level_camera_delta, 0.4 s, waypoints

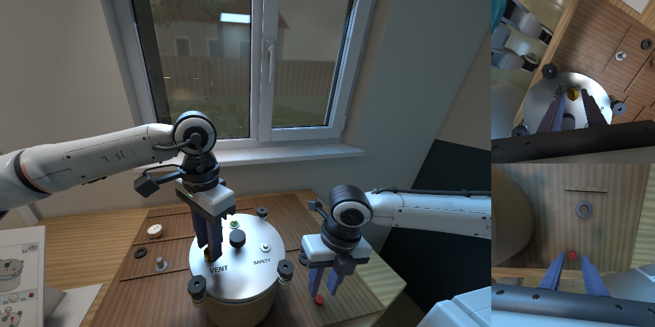R 191 454 247, 0 100 0, 100 0 8, 38. L -81 319 257, 0 100 0, -74 0 67, 37. Base. Camera 514, 0 41 91, 100 0 0

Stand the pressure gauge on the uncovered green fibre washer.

R500500500 L498468501500479500500 B500500500
